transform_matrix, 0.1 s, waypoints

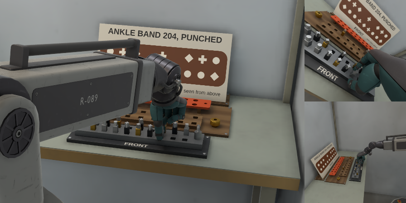R 673 91 35, 3 1 -100, 94 33 3, 6, tips 15 29 122, 16 68 122, 7 33 78, -9 29 74, -18 31 65. Base. Camera -280 -465 604, 78 48 -41, 53 -84 3
matrix: -0.334 0.942 0.031 0.673 0.942 0.334 0.006 0.091 -0.005 0.032 -0.999 0.035; gripper: 0.006; thumb: 0.015 0.029 0.122; index: 0.016 0.068 0.122; middle: 0.007 0.033 0.078; ring: -0.009 0.029 0.074; little: -0.018 0.031 0.065
base: 0.000 0.000 0.000

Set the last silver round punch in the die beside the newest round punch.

matrix: -0.334 0.942 0.031 0.673 0.943 0.334 0.006 0.091 -0.005 0.031 -0.999 0.036; gripper: 0.008; thumb: 0.016 0.029 0.122; index: 0.015 0.071 0.123; middle: 0.007 0.033 0.081; ring: -0.009 0.030 0.074; little: -0.017 0.032 0.067
